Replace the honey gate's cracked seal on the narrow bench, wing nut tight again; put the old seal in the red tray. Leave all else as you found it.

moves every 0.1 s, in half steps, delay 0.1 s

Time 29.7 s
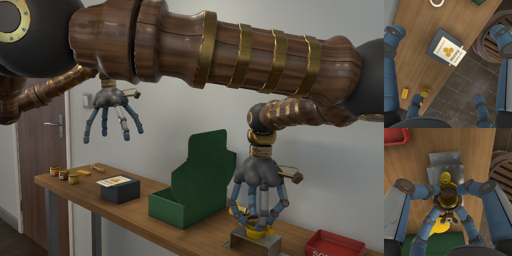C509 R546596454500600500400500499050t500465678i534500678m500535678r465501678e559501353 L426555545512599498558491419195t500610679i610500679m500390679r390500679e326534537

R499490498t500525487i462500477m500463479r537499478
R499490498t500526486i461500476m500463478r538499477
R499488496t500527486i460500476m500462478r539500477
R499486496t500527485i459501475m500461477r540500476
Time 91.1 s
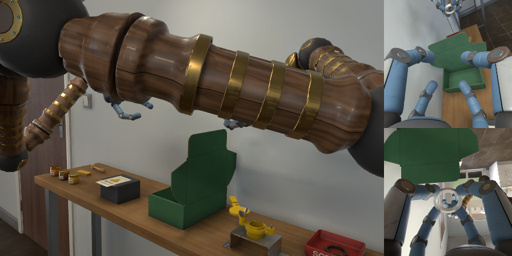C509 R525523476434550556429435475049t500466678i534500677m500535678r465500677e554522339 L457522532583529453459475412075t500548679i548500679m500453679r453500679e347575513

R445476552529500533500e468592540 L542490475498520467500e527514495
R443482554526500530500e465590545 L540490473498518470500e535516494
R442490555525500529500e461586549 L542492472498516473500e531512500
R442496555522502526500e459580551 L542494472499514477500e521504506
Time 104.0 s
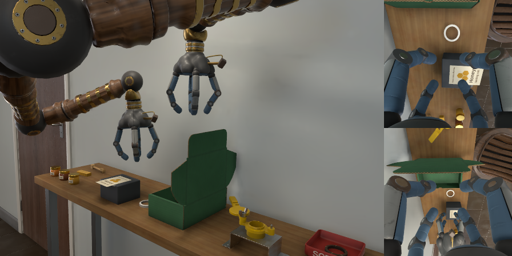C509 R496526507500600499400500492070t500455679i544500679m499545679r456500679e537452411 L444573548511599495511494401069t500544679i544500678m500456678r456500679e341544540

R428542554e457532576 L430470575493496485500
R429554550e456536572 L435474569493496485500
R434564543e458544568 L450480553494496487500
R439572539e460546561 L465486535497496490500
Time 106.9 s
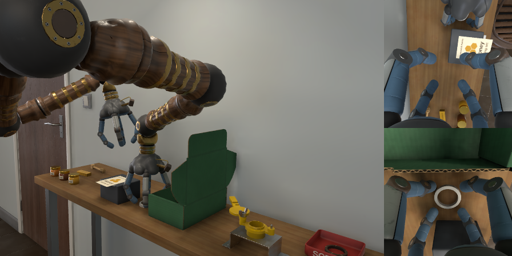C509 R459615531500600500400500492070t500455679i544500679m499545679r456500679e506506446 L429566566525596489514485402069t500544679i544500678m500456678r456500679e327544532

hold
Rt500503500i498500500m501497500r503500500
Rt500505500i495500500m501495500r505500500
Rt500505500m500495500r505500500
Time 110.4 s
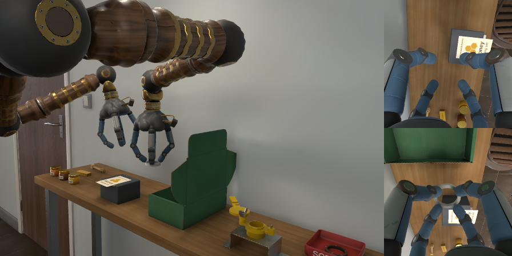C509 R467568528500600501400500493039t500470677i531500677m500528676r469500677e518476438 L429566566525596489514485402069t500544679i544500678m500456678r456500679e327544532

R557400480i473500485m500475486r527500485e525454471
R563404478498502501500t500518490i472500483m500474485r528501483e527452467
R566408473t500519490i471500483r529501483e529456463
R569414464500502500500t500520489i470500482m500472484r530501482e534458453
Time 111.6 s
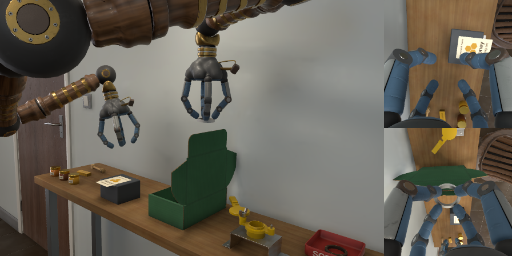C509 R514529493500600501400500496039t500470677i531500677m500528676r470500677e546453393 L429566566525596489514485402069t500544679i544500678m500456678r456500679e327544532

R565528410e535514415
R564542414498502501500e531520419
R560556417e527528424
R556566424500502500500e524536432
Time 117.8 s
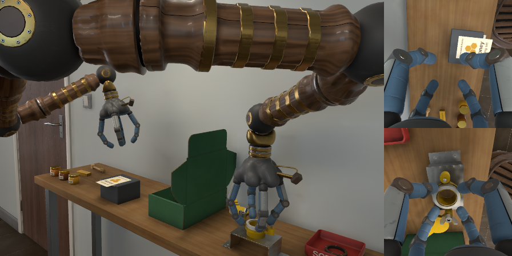C509 R546596454500600500400500500059t500461679i539500679m500539679r461500679e560488356 L429566566525596489514485402069t500544679i544500678m500456678r456500679e327544532

R494442521500488500500t500502499i497500499m500495498r503500499
R486448546500474500500t500506498i491500497m500489496r509500497
R480470575500454500500t500501500i499500500m500499500r501500500
R477490599500438500500t500504499i494500498m500495498r506500498e486510601
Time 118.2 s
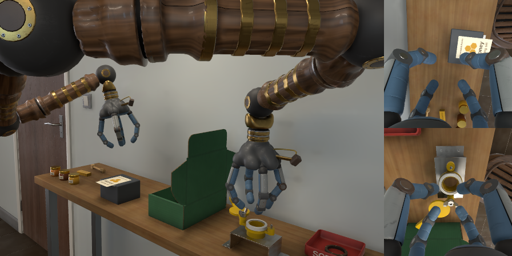C509 R544584461500600500401500485048t500465678i534500677m500533677r466500677e559483365 L429566565525596489514485402069t500544679i544500678m500456678r456500679e327544532

R475502606500430500500t500497501i504500502m500504502r496500502e480514612
R473500604500432500500t500498501m500504502r497500502e476518602
R477506588502442499500i504500502e474520590
R482520565502456499500e477528569
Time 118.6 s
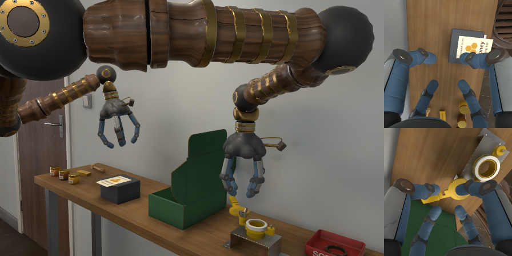C509 R538584485500600499422499438052t500463679i536500678m500535679r464500679e554486388 L429566566525596489514485402069t500544679i544500678m500456678r456500679e327544532

R490536535503476500500m500501500e485530541
R496546511e491530521 Le507500505
R500548500
R500540497t500503500i497500500m500497500r504500500
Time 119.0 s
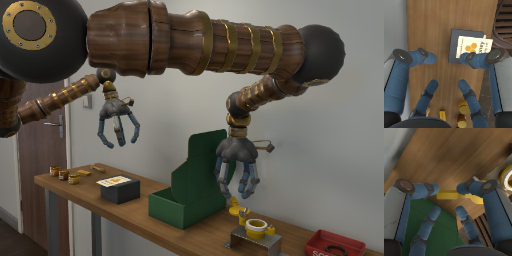C509 R536593492499600499432499426054t500463679i537500679m500537679r463500679e552492394 L429566566525596489514485402069t500544679i544500678m500456678r456500679e327545532

R500524494t500505500i495500500m500495500r506500500
Rt500505500i495500500m500495500
Rt500505500i495500500m500495500r506500500
Rt500505500i495500500m500495500r506500500
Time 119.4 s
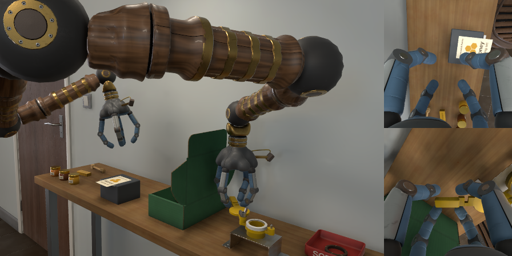C509 R536597492500600500432500427045t500468679i532500679m500533679r468500679e552495394 L429566566525596489514485402069t500544679i544500678m500456678r456500679e327545532

Rt500505500i495500500m500495500r506500500
Rt500505500i494500500m500494500r506500500
Rt500505500i494500500m500494500r506500499
Rt500501500i494500500m500494500r502500499
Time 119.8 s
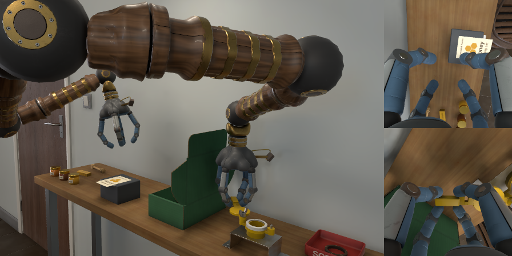C509 R536597492500600500432500427034t500473679i527500679m500527679r474500680e552495393 L429566566525596489514485402069t500544679i544500678m500456678r456500679e327545532

Ri494501499m500500499
Rt500504498i495501497m500494497r507499497
Rt500510496i489501494m501488494r513499494
Rt500513494i483501491m501481491r520499491
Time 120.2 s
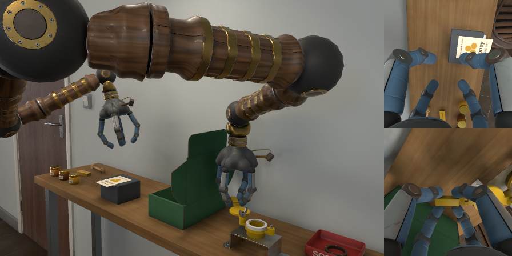C509 R536597492500600500432500427030t500475679i524499679m499525679r476501679e552495393 L429566566525596489514485402069t500544679i544500678m500456678r456500679e327545532

Rt500513493i483501490m501482490r520498490
Rt500512494i484502491m503483491r518497491
Ri486505492m506487493r514493492
Ri488506494m508488494r514491492
Ri488507494m509488494
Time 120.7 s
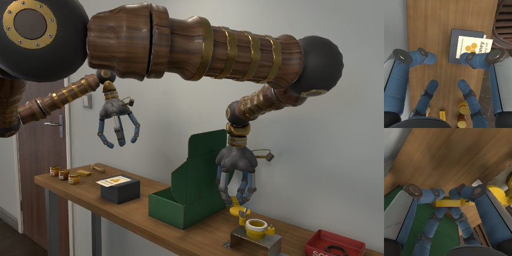C509 R536597492500600500432500427024t500477678i520496676m495520677r480505678e552495393 L429566566525596489514485402069t500544679i544500678m500456678r456500679e327545532

Rr515490492
R500498497500502500500
R513496497500512500500i488508494m510488494r515488492
R530494495500526500500
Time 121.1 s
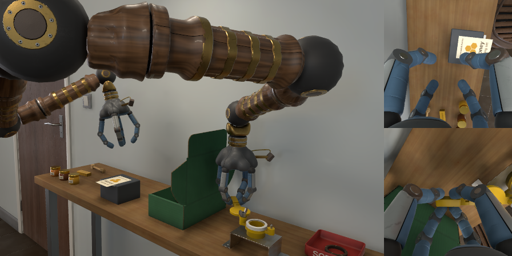C509 R537597492500600500430500428024t500477678i520496677m496520677r480504678e552495393 L429566566525596489514485402069t500544679i544500678m500456678r456500679e327545532

R552492490500546500500i488509493m510488494r514487492e502498496
R565494481500562500500e505496485
R573494469499572498500t499511494i487510493m511488494e507498478
R576496456499578498500e511502467
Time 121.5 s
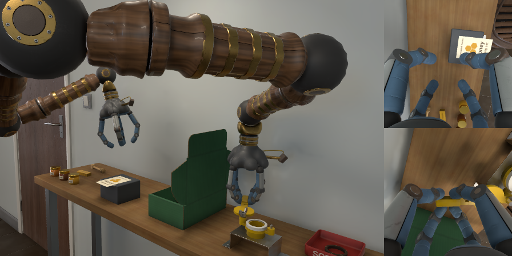C509 R549596490500600500408500460024t500477678i520496677m496520677r479504678e554494389 L429567566525596489514485402069t500544679i544500678m500456678r456500679e327544532

R570494443502582499500t499511494i487511493m512488493r515487492e515500453
R563496433500582500500e516502445
R550496423500582500500t499512494m513488493e516496445
R539498417500582500500e515494437
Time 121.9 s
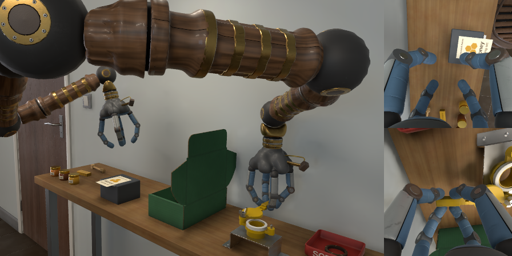C509 R565596478500600500403500523024t500477678i520497677m496521677r480504678e558493375 L429566566525596489514485402069t500544679i544500678m500456678r456500679e327545532

R525496413500580500500e513488431
R511498409498580501500t499511494i487512493m513487493e510492428
R496498409498582501500e507490425
R484498411498582501500t499512494e505488425
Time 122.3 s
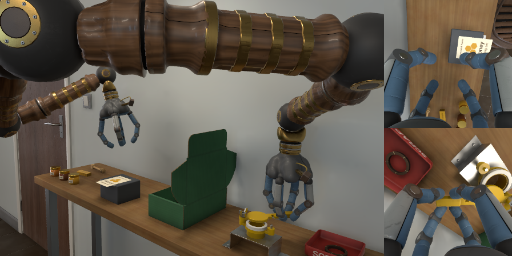C509 R570596458500600500435500576024t500477678i520497677m496521677r480504678e560490357 L429567566525596489514485402069t500544679i544500678m500456678r456500679e327545532

R474498420498576501500t499512494e501490433
R467498431498566501500t499512494e499494446
R470498449500550500500t499512494e498496457
R477498467500534500500t499512494e499502477
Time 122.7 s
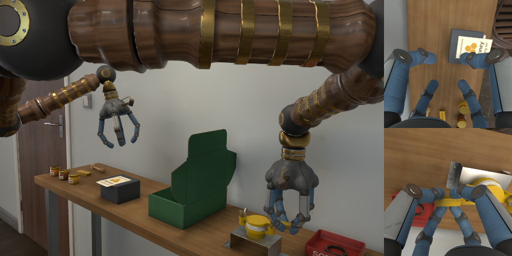C509 R564595442501600500485500599024t500477678i520497677m497521677r480504678e560487343 L429566566525596489514485402069t500544679i544500678m500456678r456500679e327545532

R489498483500518503500t499512494e501502492 Le503494500
R494500492t499511494m513486492
Rt499510494
Rt498510494r515485491
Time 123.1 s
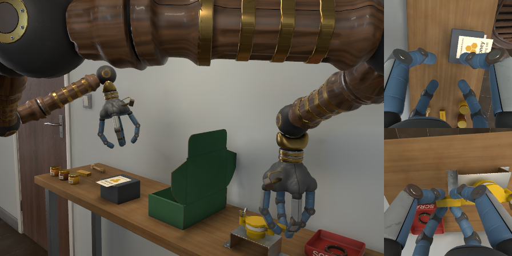C509 R562595440501600500497500600024t500479678i520498677m497522678r479506678e560487342 L429567566525596489514485402069t500544679i544500678m500456678r456500679e326544532

Rt499508496i490504495m504489494r512494494
R496502495t500503499i497503498m503496498r504496498
R497504497t500499500i501500500m501500500r499500500
Rt500498500i502500500m501501500r499499500
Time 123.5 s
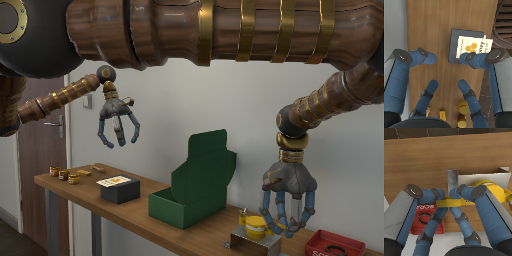C509 R562596440500600500497500600025t500478678i521497677m496523678r478507678e560487342 L429566566525596489514485402069t500544679i544500678m500456678r456500679e326544532

R499498498t500498500i502500500m501502500r498499500
R499478498t500497500i503501500m502502500r498498500
R497454500500496500500t500499500i501500500m502500500r500498500
R485442507500482500500t500501500r501498499
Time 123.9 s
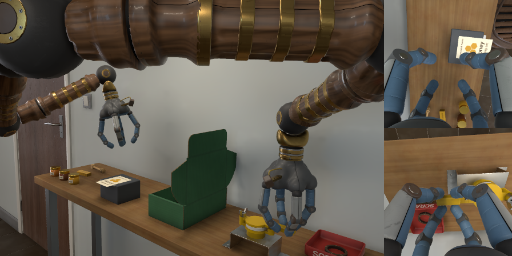C509 R562591440500600500496500600030t500475678i523498677m497525678r476506678e560485341 L429566566525596489514485402069t500544679i544500678m500456678r456500679e327544532

R473446521500462500500t500501500i501501500m501499500r499497500e500466521
R459468535500432500500t500500501i502502501m502500500r498496500e501480538
R450490543498408501500t500498501m502501500r498496501e503502553
R445498547498398501500m502501501e502510558
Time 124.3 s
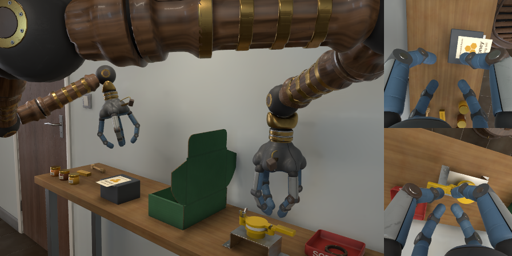C509 R553583447500600500449500586029t500476678i524499678m498525678r475502678e560480348 L429566566525596489514485402069t500544679i544500678m500456678r456500679e327544532

R444500548500396500500i501501501r499498501e501506560
R442502547500396500500e500510555
R446504541501404502500e497510558
R461518528501434502500
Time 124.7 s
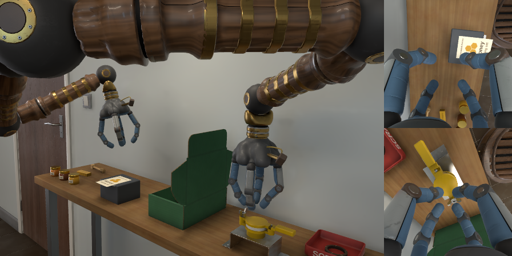C509 R541584458500600499403500525031t500475679i526500679m499526679r474500679e560482361 L429566566525596489514485402069t500544679i544500678m500456678r456500679e327544532

R477530517502468499500
R490536506502488499500
R499534498t500502500i497500500m501496500r503500500
R500520497t500505500i495500500m501494500r506500500
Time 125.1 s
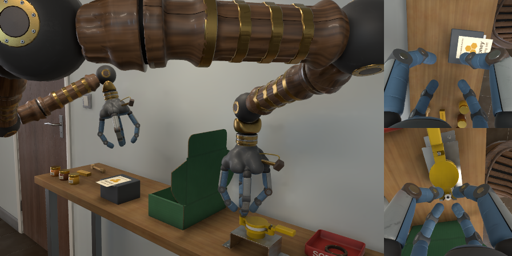C509 R538592461500600500400500509031t500475679i525500679m500525679r474500679e560487364 L429566566525596489514485402069t500544679i544500678m500456678r456500679e327544532

Ri495500500
Rt500505500i494500499m500494499r506500499
Rt500505500i494500499m500494499r506500499
Rt500505500i495500500m500494500r506500500
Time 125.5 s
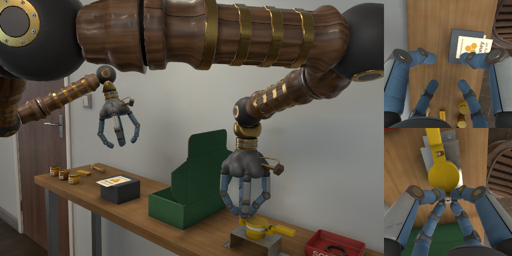C509 R538592461500600500400501510017t500481679i519500679m500518679r481500679e560487365 L429566566525596489514485402069t500544679i544500678m500456678r456500679e327544532

Rt500505500i496500500m500495500
Rt500505500i501500500m499500500r505500500
Rt500502498i496500497m500495497r505500497
Rt500508495i487500493m500486492r513500492
R499500496t500512492i480500489m500478487r520499487
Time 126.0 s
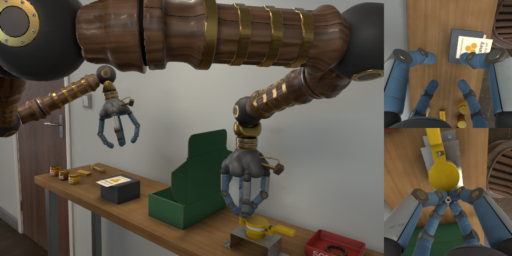C509 R538592461500600500400500510011t500485678i516500678m500516679r485501679e560487364 L429566566525596489514485402069t500544679i544500678m500456678r456500679e327544532

Rt500509494i485501492m500483490r515499490
Rt500510494m500483490r516499490
Ri485502491m501482489r517500489
Rt500510494i484502490m501481488r518500489
Rt500512493i482502489m501479487r520499488
Rt500508496i487502493m501484491r514499492
R500500497500504500500t500501500i493502497m501491495r508499496
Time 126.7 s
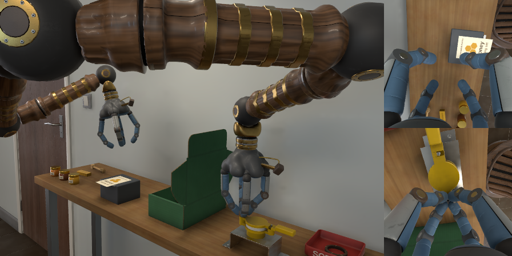C509 R538592461500600500400500510002t500489676i513499677m500511677r488501677e560487364 L429566566525596489514485402069t500544679i544500678m500456678r456500679e327544532

R502504496500520500500i496501498m500497498r504499497e500502503
R502504496500538500500
R500504497500564500500t500502499i494501496m500495497r507499496e500508503
R500504497500586500500i493501496m500493497r509498496
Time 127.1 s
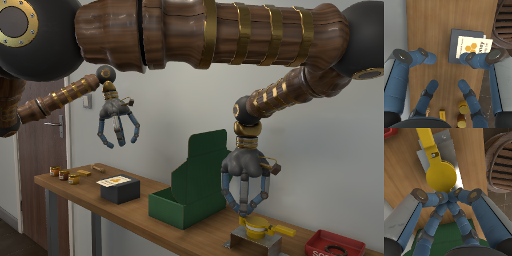C509 R538592461500600500405500531003t500488676i513499677m500511676r486501677e560487364 L429566566525596489514485402069t500544679i544500678m500456678r456500679e327545532

R500504497500594500500t500503498i492501495m500492496r510498495e501512504
R502504496500594500500t500504498i491502495m500491496r511498494
R502504496500594500500t500505497i490502494m500490494r512498493e500508503
R502504496500596500500i489502494m500489494r513498493
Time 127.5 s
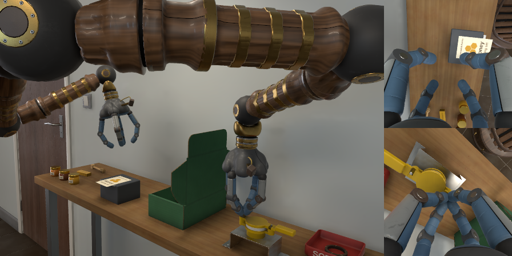C509 R538592461500600500448500585002t500488676i513499677m500510676r487501677e560489363 L429566566525596489514485402069t500544679i544500678m500456678r456500679e327544532

R502504496500596500500t500506497i488502493m500488493r514498492e500512500
R502504496500594500500t500507496i487502492m500487492r515498491
R502504496500594500500i486502491m500486491r516498490e500512500
R502504496500596500500t500508495i484502491m500485491r517499490
